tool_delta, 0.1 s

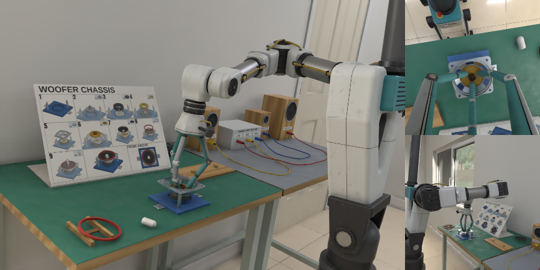R -12 382 985, -5 100 -5, -99 -6 -12, 28, tips 0 -21 199, 18 10 199, -18 10 199. Base. Camera 435, 3 23 97, 99 -12 0

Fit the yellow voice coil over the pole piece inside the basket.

R500500500500500500502t500498501i500500500m499500500 B500500500
